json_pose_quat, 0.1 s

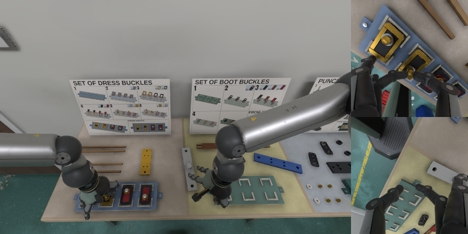R 314 -144 81, 0 1 -100, 84 54 1, 25, tips 0 -22 145, 23 97 134, 0 21 147, -23 100 131. L 337 253 37, 1 0 -100, 57 -82 1, 9, tips 0 16 130, 23 -78 145, 0 -11 132, -23 -78 145. Base. Head -3 49. Camera 133 -3 718, 66 -3 -75, -5 -100 0
{"right": {"position": [0.314, -0.144, 0.081], "rotation": [0.001, -0.482, -0.876, -0.006], "gripper": 0.025, "thumb": [0.000, -0.022, 0.145], "index": [0.023, 0.097, 0.134], "middle": [0.000, 0.021, 0.147], "ring": [-0.023, 0.100, 0.131]}, "left": {"position": [0.337, 0.253, 0.037], "rotation": [0.001, 0.955, 0.296, 0.004], "gripper": 0.009, "thumb": [0.000, 0.016, 0.130], "index": [0.023, -0.078, 0.145], "middle": [0.000, -0.011, 0.132], "ring": [-0.023, -0.078, 0.145]}, "base": [0.000, 0.000, 0.000], "head": [-0.052, 0.848]}

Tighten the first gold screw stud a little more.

{"right": {"position": [0.314, -0.145, 0.081], "index": [0.023, 0.101, 0.130], "ring": [-0.023, 0.103, 0.128]}, "left": {"position": [0.337, 0.252, 0.036], "rotation": [0.002, 0.933, 0.359, 0.006], "gripper": 0.011, "thumb": [0.000, 0.017, 0.130], "index": [0.023, -0.077, 0.145], "middle": [0.000, -0.012, 0.132]}}
